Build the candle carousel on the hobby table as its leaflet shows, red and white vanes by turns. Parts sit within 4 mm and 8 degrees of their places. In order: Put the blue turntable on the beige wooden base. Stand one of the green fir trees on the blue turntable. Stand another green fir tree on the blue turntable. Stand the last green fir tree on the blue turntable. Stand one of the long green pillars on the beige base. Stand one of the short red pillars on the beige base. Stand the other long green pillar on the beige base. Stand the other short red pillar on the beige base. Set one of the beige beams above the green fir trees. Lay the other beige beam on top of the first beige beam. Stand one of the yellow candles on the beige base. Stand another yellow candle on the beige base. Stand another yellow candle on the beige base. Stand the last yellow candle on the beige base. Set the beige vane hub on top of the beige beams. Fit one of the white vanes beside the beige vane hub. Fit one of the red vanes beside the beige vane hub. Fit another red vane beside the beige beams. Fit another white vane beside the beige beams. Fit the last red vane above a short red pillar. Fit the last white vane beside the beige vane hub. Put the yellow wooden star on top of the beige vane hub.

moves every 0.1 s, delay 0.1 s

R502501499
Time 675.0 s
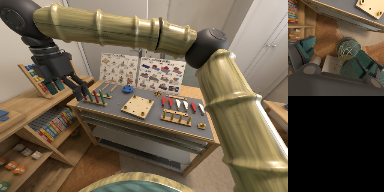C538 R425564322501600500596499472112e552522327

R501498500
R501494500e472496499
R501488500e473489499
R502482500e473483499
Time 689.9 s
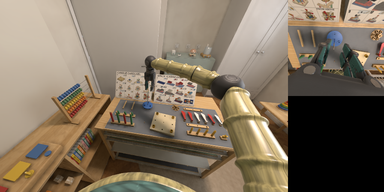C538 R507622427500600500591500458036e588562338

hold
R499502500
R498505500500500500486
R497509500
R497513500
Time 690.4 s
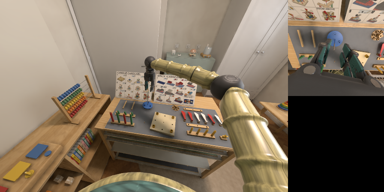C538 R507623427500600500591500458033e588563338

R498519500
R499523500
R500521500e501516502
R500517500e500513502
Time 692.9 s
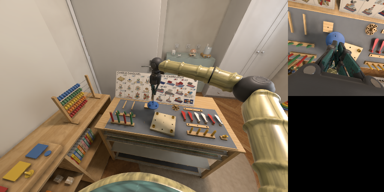C538 R518619407500600501596500472005e610560328

R528501453499488500500e543504473
R526503456499490500500
R525507459499492500500
R519510467498494499500
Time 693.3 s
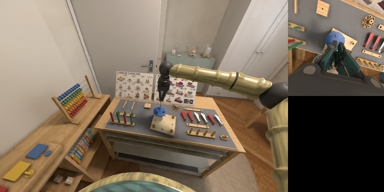C538 R530620388500600501599501489005e629560317

R514512475
R507513486499498500500
R503511494
R501506498
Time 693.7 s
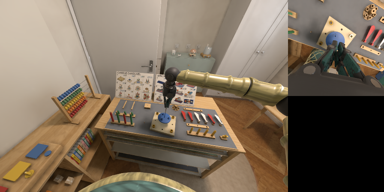C538 R537625377500600500600500495005e638562310

hold
hold
R499503501500501499500
R499506501
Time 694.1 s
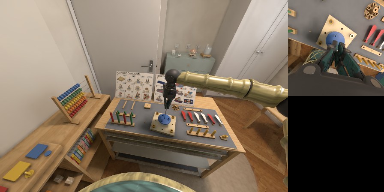C538 R537626376500600500600500495005e638563310

R499508501
R500509500
R500509500
R500508500
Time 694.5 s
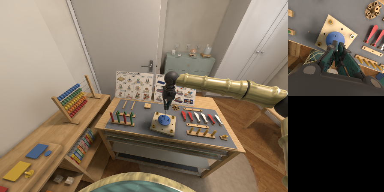C538 R537630376501600500600499494005e637564310

R499507500
R500507499
R500507499
R500506500
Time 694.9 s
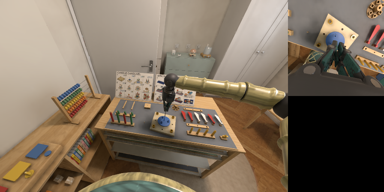C538 R537634376501600500600499494005e638566310

R499504500
hold
R500501500
hold
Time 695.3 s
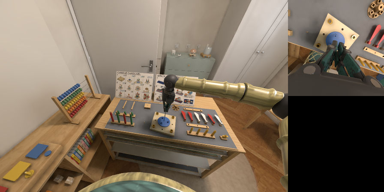C538 R537635376501600500600499494005e638566311

R500501500500500500512
hold
hold
hold
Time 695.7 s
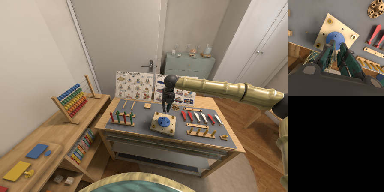C538 R537635376501600500600499494018e638567311

R500498500e502503499
R500489500
R499478500
R497469500500502500500
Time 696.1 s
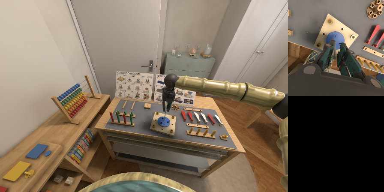C538 R537632376500600500600499494018e638567310

R492467501499504500500
R481477505498509500500
R469490508497515501500e476495519
R458505511495524501500e468504526
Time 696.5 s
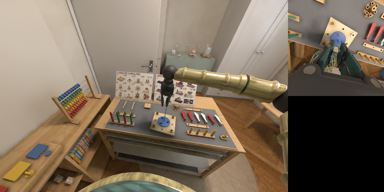C538 R531621378500600498599500484018e634560312

R452516512494533502522
R450524512494539504500
R451526512494542505500
R452528512495544507500
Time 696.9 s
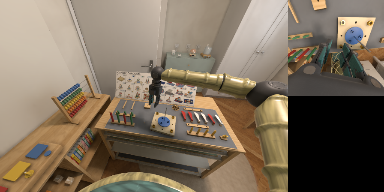C538 R514626382495599491583499444034e620562323

R452529512496544507500
R453529512497543508500e480520513
R453530512499541508500e480520512
R457531512500535507500
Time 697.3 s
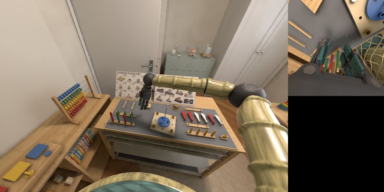C538 R491640388478597493525499403040e608569331

R462530511501529506500
R470527508501521505500
R478524505501513504500
R489519503501506502500
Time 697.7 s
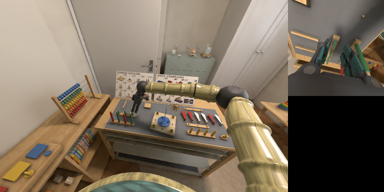C538 R475652392471596503487499401040e599575335

R496514501
R499507501
hold
R500500500
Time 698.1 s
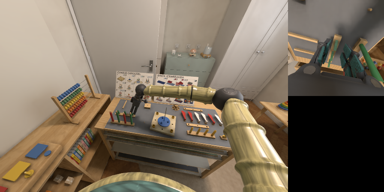C538 R473657393470595505484500401040e596579337

hold
R500501499500500500482
R500506500
R500512500501500500500
R500516500
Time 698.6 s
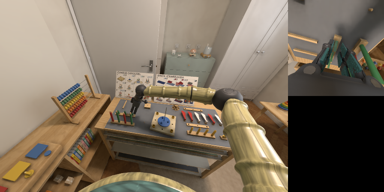C538 R473659393470595505484500401022e596579337

R500517499
R500515500
R500513500
R500509500
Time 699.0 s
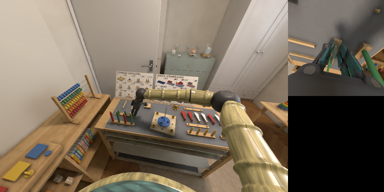C538 R473666393470595505484500401022e596583337

R500505500500500500478
hold
hold
hold
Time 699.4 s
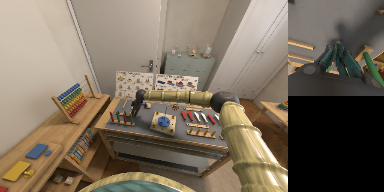C538 R473668393470595505484500401009e596584337

R500499500
R500493500
R501485500
R506474499500498500500
